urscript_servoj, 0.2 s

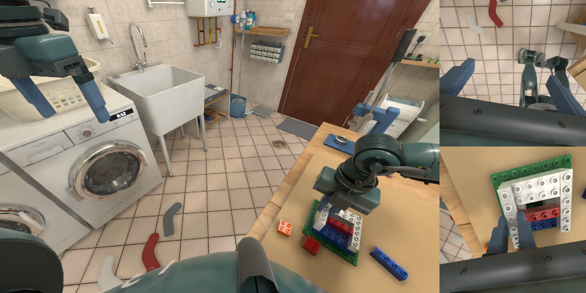R joints 106 58 -118 124 -92 73 93, 368 -234 76, 1 -1 -100, -48 -88 0, 15. L joints -6 121 32 113 128 -97 36, 331 329 337, 0 0 -100, 0 -100 0, 110. Torso joints 373. Base. Camera 110 14 489, 74 12 -66, 16 -99 0
servoj([1.8512, 1.0155, -2.0618, 2.1689, -1.6013, 1.2813, 1.6253]) # right
rq_move(221) # right
servoj([-0.1081, 2.1073, 0.5539, 1.9750, 2.2298, -1.6998, 0.6325]) # left
rq_move(0) # left
set_torso([0.373])
set_base([0.000, 0.000, 0.0000])

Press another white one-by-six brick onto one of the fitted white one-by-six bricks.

servoj([1.8435, 1.0165, -2.0634, 2.1650, -1.6000, 1.2746, 1.6251]) # right
rq_move(255) # right
servoj([-0.1120, 2.1122, 0.5562, 1.9698, 2.2324, -1.6996, 0.6304]) # left
set_torso([0.372])
set_base([0.000, 0.000, 0.0003])
